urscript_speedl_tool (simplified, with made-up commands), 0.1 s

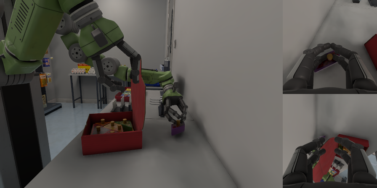R -38 54 384, 44 85 30, -85 50 -17, 24, tips 18 -20 146, 18 20 147, -18 20 147, -18 -20 146. L 161 245 608, 13 56 -82, -99 0 -15, 0, tips 18 8 146, 18 -5 146, -18 -14 147, -18 15 146. Base. Camera 1083, 0 23 97, 100 -1 0

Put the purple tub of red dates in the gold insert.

right: speedl(in_tool([0.000, 0.000, 0.000, 0.00, 0.00, 0.00]), a=5)
right: rq_move(207)
right: set_thumb([0.000, 0.000, 0.000])
right: set_index([0.000, 0.000, 0.000])
right: set_middle([0.000, 0.000, 0.000])
right: set_ring([0.000, 0.000, 0.000])
left: speedl(in_tool([-0.039, 0.092, -0.083, 0.52, 0.03, -0.31]), a=5)
left: rq_move(255)
left: set_thumb([0.000, 0.000, 0.000])
left: set_index([0.000, 0.000, 0.000])
left: set_middle([0.000, 0.000, 0.000])
left: set_ring([0.000, 0.000, 0.000])
set_base([0.000, 0.000, 0.00])
